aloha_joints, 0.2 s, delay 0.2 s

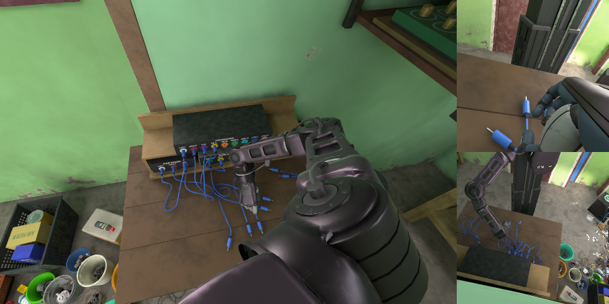R joints 36 56 -81 79 97 -81 -107, 245 -309 51, -30 -25 -92, -65 76 0, 10, tips 14 24 91, 14 56 91, 5 37 63, -8 34 56, -18 32 50. Torso joints 893. Base. Head -41 54. Camera 106 -52 744, 45 -38 -81, -65 -76 0
[0.635, 0.980, -1.418, 1.385, 1.691, -1.411, -1.860, 0.12, 0.014, 0.024, 0.091, 0.014, 0.056, 0.091, 0.005, 0.037, 0.063, -0.008, 0.034, 0.056, -0.018, 0.032, 0.050, 0.893, 0.000, 0.000, 0.000, -0.711, 0.940]

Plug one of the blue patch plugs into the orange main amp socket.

[0.764, 0.970, -1.545, 1.298, 1.782, -1.416, -1.925, 0.13, 0.014, 0.023, 0.090, 0.014, 0.055, 0.091, 0.005, 0.037, 0.063, -0.008, 0.034, 0.056, -0.017, 0.032, 0.050, 0.893, 0.000, 0.000, 0.000, -0.710, 0.940]
